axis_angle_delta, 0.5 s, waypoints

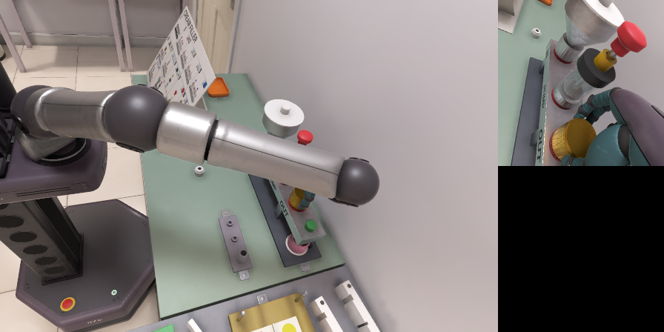R 605 -291 945, 0 0 -100, 45 89 0, 45, tips 17 16 125, 24 76 126, 6 76 126, -10 40 58, -21 41 52. Base. Camera 258 -582 1476, 34 56 -75, 93 -31 19

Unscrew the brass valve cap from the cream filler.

position: 0.0 0.0 0.1; rotation: 0.03 0.01 1.00 5.3; gripper: 6.5; thumb: -0.2 -0.9 0.0; index: 0.0 1.1 0.0; middle: 0.0 1.1 0.0; ring: 0.0 0.0 0.6; little: 0.0 -0.1 0.3
base: 0.0 0.0 0.0
